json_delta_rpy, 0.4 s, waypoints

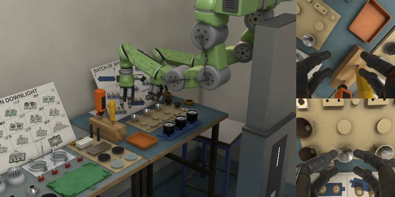R 578 -91 75, 0 0 -100, 0 100 0, 28, tips 18 -22 147, 18 22 146, -18 22 146, -18 -22 146. L 514 218 172, 0 0 -100, -57 82 0, 52, tips 19 34 147, 18 -34 146, -18 -34 146, -18 34 147. Base. Camera -807 1560 995, 61 -69 -39, -75 -66 0

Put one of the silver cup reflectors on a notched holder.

{"right": {"position": {"x": 0.0, "y": 0.0, "z": 0.1}, "thumb": {"thumb_x": 0.0, "thumb_y": -0.2, "thumb_z": -0.1}, "index": {"index_x": 0.0, "index_y": 0.3, "index_z": 0.1}, "middle": {"middle_x": 0.0, "middle_y": 0.3, "middle_z": 0.1}, "ring": {"ring_x": 0.0, "ring_y": -0.3, "ring_z": 0.1}}, "left": {"position": {"x": -3.6, "y": -2.0, "z": -57.3}, "rotation": {"roll": -0.1, "pitch": 0.0, "yaw": 0.0}, "thumb": {"thumb_x": 0.0, "thumb_y": 0.7, "thumb_z": -0.8}, "index": {"index_x": 0.0, "index_y": -0.6, "index_z": 0.0}, "middle": {"middle_x": 0.0, "middle_y": -0.4, "middle_z": 0.0}, "ring": {"ring_x": 0.0, "ring_y": 0.2, "ring_z": -0.4}}}
